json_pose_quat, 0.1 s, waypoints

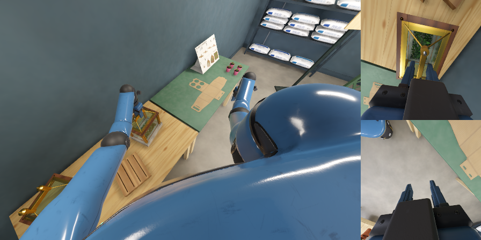R 442 -690 245, 0 0 -100, 98 -20 0, 46. L 661 -2 257, -1 1 -100, 79 61 0, 32. Base. Camera 92 -32 957, 48 -25 -84, -46 -89 0
{"right": {"position": [0.442, -0.690, 0.245], "rotation": [0.001, 0.775, 0.632, 0.000], "gripper": 0.046}, "left": {"position": [0.661, -0.002, 0.257], "rotation": [0.004, -0.440, -0.898, -0.001], "gripper": 0.032}, "base": [0.000, 0.000, 0.000]}

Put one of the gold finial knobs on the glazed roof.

{"left": {"position": [0.657, 0.003, 0.272], "rotation": [-0.001, -0.443, -0.896, -0.001]}, "base": [0.000, 0.000, -0.001]}
